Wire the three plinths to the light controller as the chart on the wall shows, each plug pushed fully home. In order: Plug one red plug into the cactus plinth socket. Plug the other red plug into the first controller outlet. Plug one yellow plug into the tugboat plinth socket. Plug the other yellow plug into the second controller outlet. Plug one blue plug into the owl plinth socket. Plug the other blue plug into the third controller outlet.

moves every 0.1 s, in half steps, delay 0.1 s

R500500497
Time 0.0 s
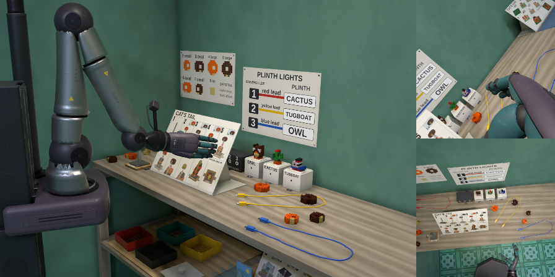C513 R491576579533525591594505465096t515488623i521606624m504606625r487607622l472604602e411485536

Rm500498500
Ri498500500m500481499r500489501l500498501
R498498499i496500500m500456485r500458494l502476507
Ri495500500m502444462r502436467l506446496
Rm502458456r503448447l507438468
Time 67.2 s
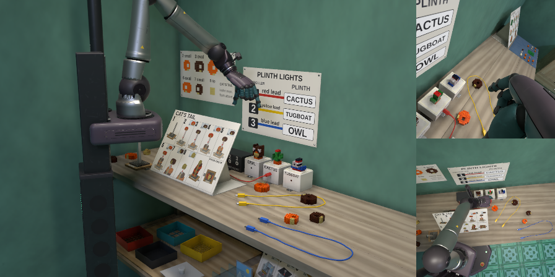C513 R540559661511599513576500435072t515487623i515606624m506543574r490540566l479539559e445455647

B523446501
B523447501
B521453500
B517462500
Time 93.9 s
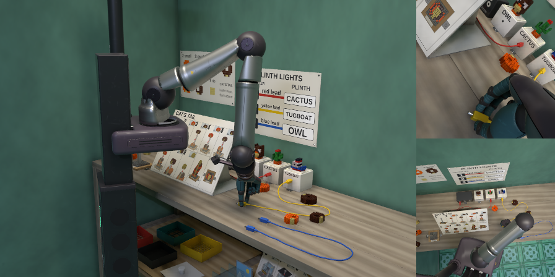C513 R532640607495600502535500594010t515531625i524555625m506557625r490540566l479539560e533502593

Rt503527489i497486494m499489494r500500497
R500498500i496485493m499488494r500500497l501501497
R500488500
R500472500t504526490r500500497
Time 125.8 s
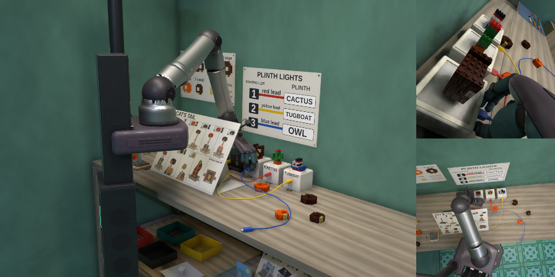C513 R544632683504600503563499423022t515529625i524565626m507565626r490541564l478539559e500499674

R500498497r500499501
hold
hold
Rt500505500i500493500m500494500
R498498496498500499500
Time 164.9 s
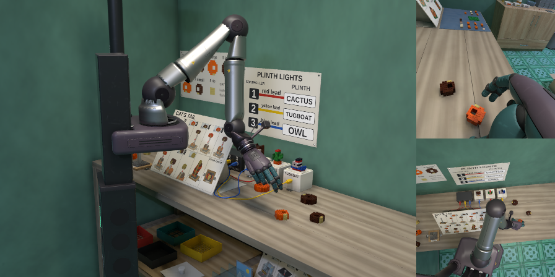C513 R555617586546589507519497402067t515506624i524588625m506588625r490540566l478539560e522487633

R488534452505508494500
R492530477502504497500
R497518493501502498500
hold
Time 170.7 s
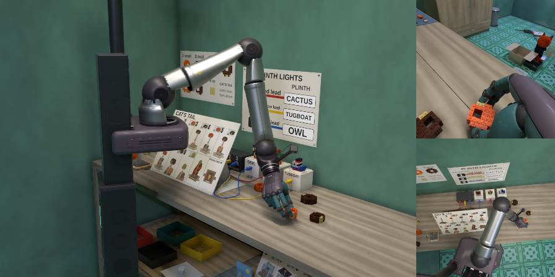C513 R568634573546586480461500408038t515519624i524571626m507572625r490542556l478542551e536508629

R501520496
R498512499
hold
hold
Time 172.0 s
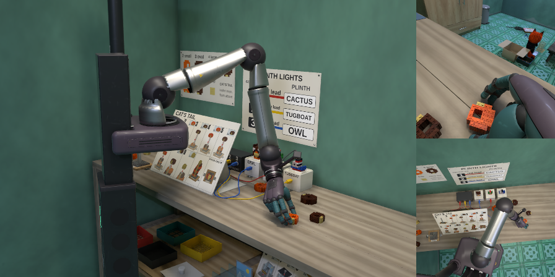C513 R568639572544587478455500411069t515504625i524588626m507587625r490541559l478540553e538511627

Rt500498500l500499502
Rr500499505l500500502
Rr500500502
Rr500500502
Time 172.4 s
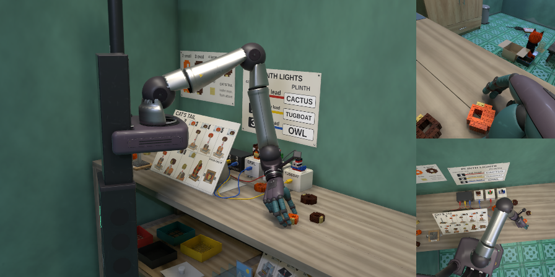C513 R568639572544587478455500411081t515499624i524595626m507595625r490540564l478539557e538511627

R497498500l501500502
R494492501
R489480505
R483466507
R473446513500494497500e472452529
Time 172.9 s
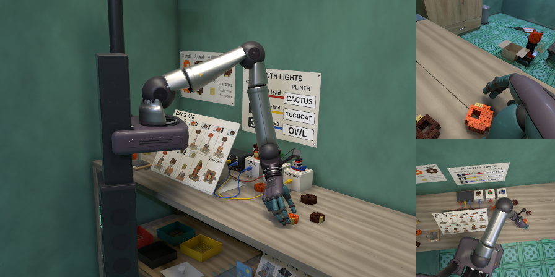C513 R567637572544587478455500411081t515499625i524595626m507595625r490540566l479539559e537510627

R462422519497482493500e454436553
R456408523495472489500
R455404524495466486500
R459408522495464486500
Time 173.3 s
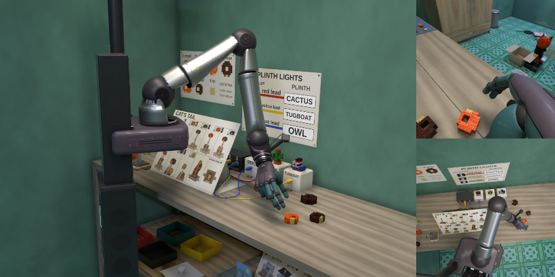C513 R561623576551584482466500406081t515499625i524595626m507595625r490540566l479540559e530499635

R462414522497462488500
R464416519498462486500
R465418517499460484500
R468424517501462486500
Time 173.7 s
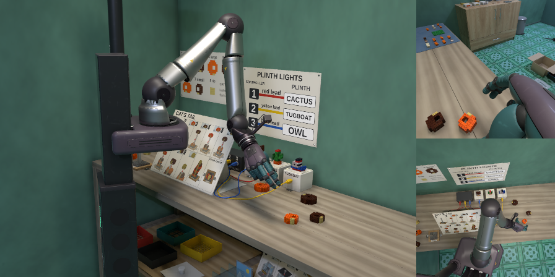C513 R555607580560579493489500401081t515499625i524595626m507595625r490540566l479540559e519486638

R473434517501468488500
R479448515500476490500
R486464509500482493500
R489478505501488496500
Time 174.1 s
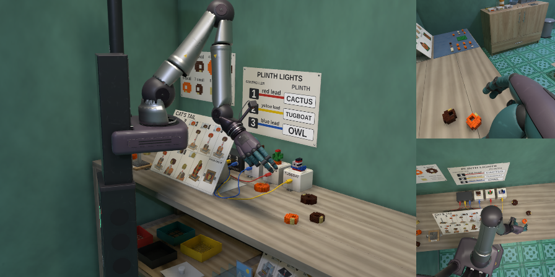C513 R550595584566575505507500400081t515499625i524595626m507595625r490540566l479540559e510475631

hold
hold
R498498499
hold
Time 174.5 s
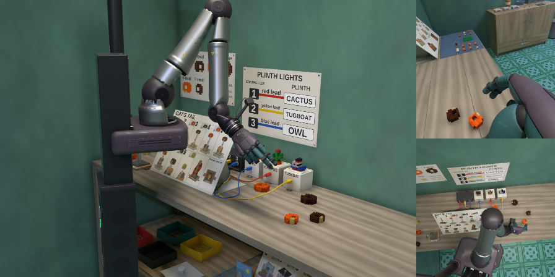C513 R550593585567574508511500401081t515499625i524595626m507595625r490540566l479540559e508472628

hold
hold
hold
hold
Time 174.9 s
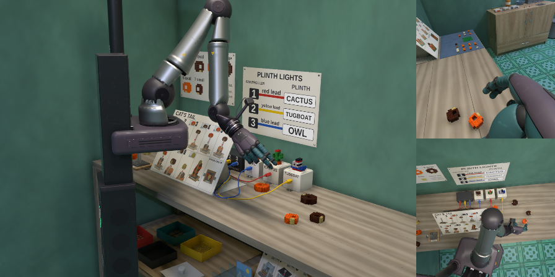C513 R550593585567574508511500401081t515499625i524595626m507595625r490540566l479540559e508472628

hold
hold
hold
hold
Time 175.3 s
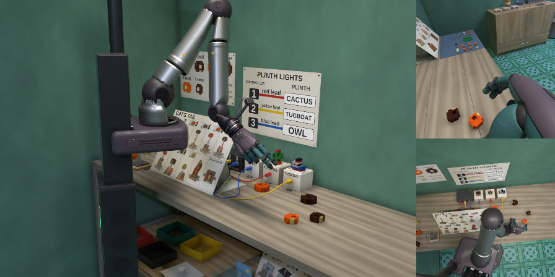C513 R550593585567574508511500401081t515499625i524595626m507595625r490540566l479540559e508472628

done
